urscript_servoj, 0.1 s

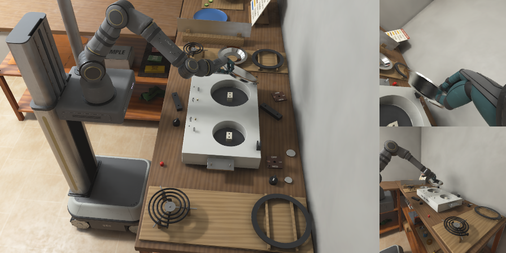R joints -20 28 -33 104 -67 -52 58, 611 67 212, 47 32 -83, 68 47 56, 0, tips 12 34 103, 18 44 104, 4 46 104. Torso joints 568. Base. Camera 573 -1089 1140, -7 67 -74, 99 10 0
servoj([-0.3539, 0.4879, -0.5830, 1.8177, -1.1689, -0.9073, 1.0042])
rq_move(255)
set_thumb([0.012, 0.034, 0.103])
set_index([0.018, 0.044, 0.104])
set_middle([0.004, 0.046, 0.104])
set_torso([0.568])
set_base([0.000, 0.000, 0.0000])

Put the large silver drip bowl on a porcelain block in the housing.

servoj([-0.3482, 0.5025, -0.5771, 1.8335, -1.1407, -0.9208, 0.9695])
set_thumb([0.014, 0.043, 0.100])
set_index([0.017, 0.030, 0.096])
set_middle([0.004, 0.038, 0.100])
